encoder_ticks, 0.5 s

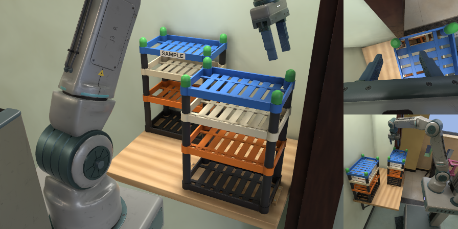R joints 14 24 -17 81 -14 73 80, 489 -311 1165, -9 -34 -94, -96 27 0, 70. Torso joints 523. Base. Camera -438 -396 1473, 81 33 -47, 37 -93 -3
2208,2321,1850,2966,1890,2873,2954,70,523,0,0,2048

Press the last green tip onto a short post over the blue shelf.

2163,2235,1853,2983,1867,2955,2978,70,523,0,0,2048
